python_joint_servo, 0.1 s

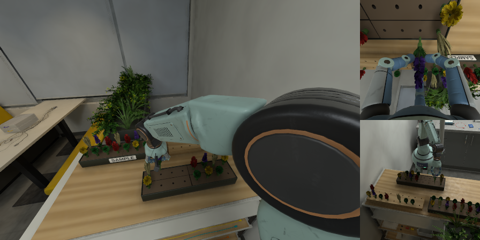R joints -30 12 102 -20 45 -17, 468 220 190, 31 -2 -95, 49 86 15, 25, tips 0 -21 146, 17 10 146, -17 9 146. Torso joints 270. Base. Camera 60 193 660, 83 -16 -54, -19 -98 0
arm.servo_j([-0.528, 0.209, 1.783, -0.346, 0.781, -0.302])
arm.gripper.move(0.025)
arm.move_thumb(0.000, -0.021, 0.146)
arm.move_index(0.017, 0.010, 0.146)
arm.move_middle(-0.017, 0.009, 0.146)
torso.move(0.270)
base.move(0.000, 0.000, 0.000)

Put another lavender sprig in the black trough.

arm.servo_j([-0.525, 0.221, 1.785, -0.331, 0.777, -0.312])
arm.gripper.move(0.010)
arm.move_thumb(0.000, -0.017, 0.144)
arm.move_index(0.011, 0.006, 0.143)
arm.move_middle(-0.012, 0.006, 0.144)
